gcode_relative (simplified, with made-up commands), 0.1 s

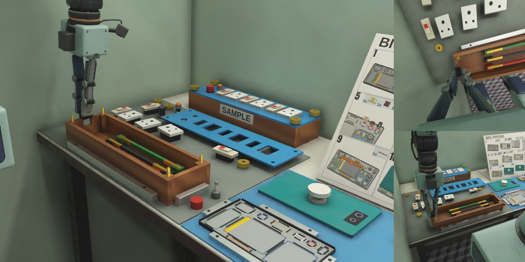R 367 207 882, -6 6 -100, 1 -100 -6, 14. Base. Camera -69 -619 1200, 64 67 -38, 73 -68 2

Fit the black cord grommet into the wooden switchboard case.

G91 G1 X0.2 Y0.0 Z-0.4 A-0.3 B0.3 C-0.1 S8.1
